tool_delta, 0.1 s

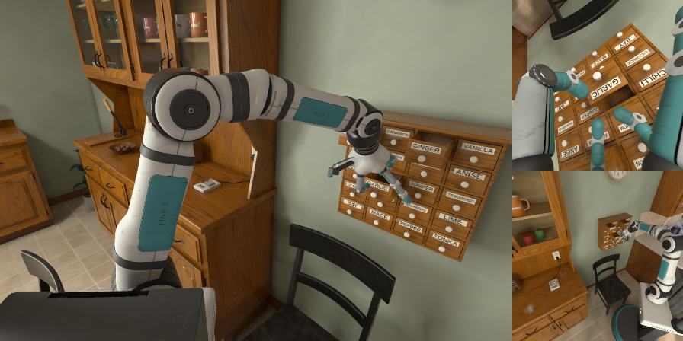R 337 361 725, 39 82 42, 56 -58 60, 44, tips 0 -30 132, 113 -36 129, 18 24 132, -18 24 132, -112 -37 129. Camera 709, 0 42 91, 100 0 0

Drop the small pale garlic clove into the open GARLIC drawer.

R500475480501500500501t500501500i499500501m500500500r500499500l500500500
